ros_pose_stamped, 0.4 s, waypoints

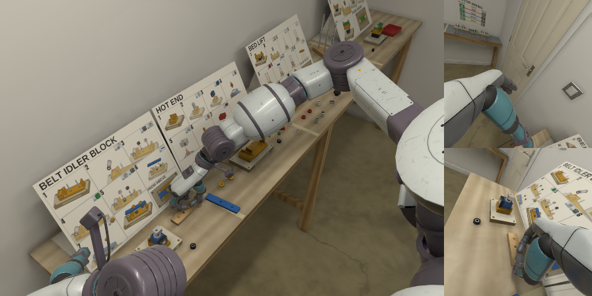R 749 -201 14, 0 -1 -100, 70 71 0, 0, tips 24 45 133, 27 68 136, 9 55 86. L 697 343 424, 66 -44 -61, -42 -89 19, 119, tips 21 14 152, 30 -130 154, 6 -130 154. Base. Camera 294 543 1017, 31 -69 -65, -91 -41 0
right_pose: {position: {x: 0.7486, y: -0.2008, z: 0.0144}, orientation: {x: 0.380, y: 0.925, z: -0.002, w: 0.001}}
right_gripper: {position: 0.0000}
right_thumb: {thumb_x: 0.0239, thumb_y: 0.0447, thumb_z: 0.1332}
right_index: {index_x: 0.0273, index_y: 0.0682, index_z: 0.1357}
right_middle: {middle_x: 0.0088, middle_y: 0.0547, middle_z: 0.0860}
left_pose: {position: {x: 0.6974, y: 0.3433, z: 0.4244}, orientation: {x: 0.885, y: -0.154, z: 0.402, w: 0.178}}
left_gripper: {position: 0.1190}
left_thumb: {thumb_x: 0.0214, thumb_y: 0.0135, thumb_z: 0.1519}
left_index: {index_x: 0.0299, index_y: -0.1296, index_z: 0.1536}
left_middle: {middle_x: 0.0058, middle_y: -0.1301, middle_z: 0.1545}
base: {forward: 0.0000, left: 0.0000, turn_left: 0.000}

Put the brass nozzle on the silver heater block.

right_pose: {position: {x: 0.7483, y: -0.1984, z: 0.0348}, orientation: {x: 0.359, y: 0.933, z: 0.000, w: -0.003}}
right_thumb: {thumb_x: 0.0240, thumb_y: 0.0469, thumb_z: 0.1323}
right_index: {index_x: 0.0273, index_y: 0.0662, index_z: 0.1348}
right_middle: {middle_x: 0.0088, middle_y: 0.0548, middle_z: 0.0856}
left_pose: {position: {x: 0.6974, y: 0.3432, z: 0.4244}, orientation: {x: 0.885, y: -0.154, z: 0.402, w: 0.178}}
base: {forward: 0.0000, left: -0.0002, turn_left: 0.000}
